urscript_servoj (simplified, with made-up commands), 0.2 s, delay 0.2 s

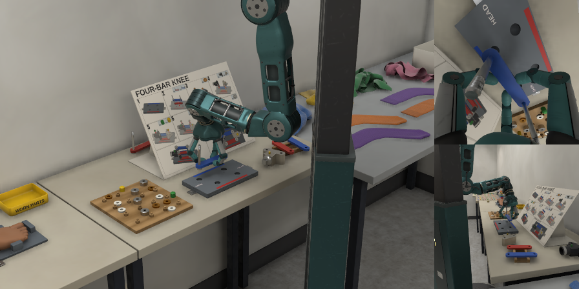R joints 21 -16 117 -40 -96 -104, 248 -137 53, -3 2 -100, 24 97 1, 30, tips 0 -24 135, 21 12 137, -19 11 135. Torso joints 811. Base. Camera 32 1843 1052, 9 -90 -42, -100 -9 -1
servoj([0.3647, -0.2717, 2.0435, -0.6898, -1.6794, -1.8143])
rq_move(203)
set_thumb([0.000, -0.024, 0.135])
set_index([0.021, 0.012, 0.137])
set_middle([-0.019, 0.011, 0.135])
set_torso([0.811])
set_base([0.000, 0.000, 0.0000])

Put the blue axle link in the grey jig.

servoj([0.3565, -0.2698, 1.9908, -0.6874, -1.6402, -1.7827])
rq_move(228)
set_thumb([0.000, -0.022, 0.134])
set_index([0.014, 0.008, 0.133])
set_middle([-0.014, 0.008, 0.132])
